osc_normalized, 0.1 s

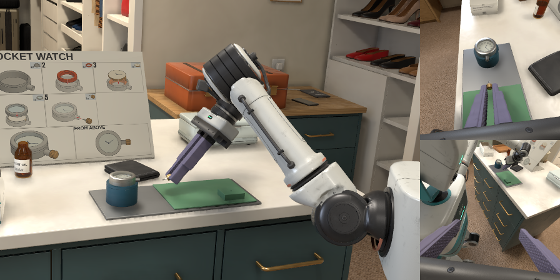R 275 -154 290, -1 75 -66, 100 0 -3, 128. L 355 574 57, -32 55 -77, 87 50 0, 11. Base. Camera -938 374 527, 96 9 -28, 12 -99 7

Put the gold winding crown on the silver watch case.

[0.000, 0.000, 0.000, 0.000, 0.000, 0.000, -1.00, -0.025, 0.050, -0.011, 0.100, 0.056, 0.005, 1.00, 0.000, 0.000, 0.000]
